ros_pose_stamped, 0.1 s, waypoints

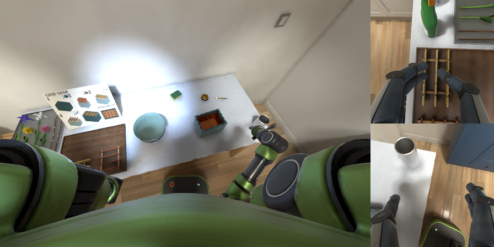R 380 -445 218, 19 -49 -85, -86 -49 9, 126, tips 0 -75 146, 12 74 147, -12 74 147. L 198 778 160, -15 40 -90, 98 21 -7, 18, tips 0 18 146, 12 -17 147, -12 -17 147. Base. Camera 95 8 909, 48 0 -88, 0 -100 0
right_pose: {position: {x: 0.3803, y: -0.4451, z: 0.2184}, orientation: {x: 0.837, y: -0.472, z: 0.214, w: 0.173}}
right_gripper: {position: 0.1261}
right_thumb: {thumb_x: 0.0000, thumb_y: -0.0749, thumb_z: 0.1456}
right_index: {index_x: 0.0115, index_y: 0.0737, index_z: 0.1467}
right_middle: {middle_x: -0.0115, middle_y: 0.0737, middle_z: 0.1467}
left_pose: {position: {x: 0.1983, y: 0.7784, z: 0.1599}, orientation: {x: -0.619, y: -0.754, z: -0.108, w: 0.191}}
left_gripper: {position: 0.0177}
left_thumb: {thumb_x: 0.0000, thumb_y: 0.0180, thumb_z: 0.1456}
left_index: {index_x: 0.0115, index_y: -0.0167, index_z: 0.1467}
left_middle: {middle_x: -0.0115, middle_y: -0.0168, middle_z: 0.1466}
base: {forward: 0.0000, left: 0.0000, turn_left: 0.000}

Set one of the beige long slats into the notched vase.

right_pose: {position: {x: 0.3811, y: -0.4496, z: 0.2160}, orientation: {x: 0.839, y: -0.471, z: 0.213, w: 0.171}}
right_index: {index_x: 0.0115, index_y: 0.0736, index_z: 0.1468}
right_middle: {middle_x: -0.0115, middle_y: 0.0736, middle_z: 0.1468}
left_pose: {position: {x: 0.1994, y: 0.7738, z: 0.1636}, orientation: {x: -0.620, y: -0.753, z: -0.108, w: 0.192}}
left_gripper: {position: 0.0178}
left_thumb: {thumb_x: 0.0000, thumb_y: 0.0182, thumb_z: 0.1456}
base: {forward: 0.0038, left: -0.0359, turn_left: 0.032}
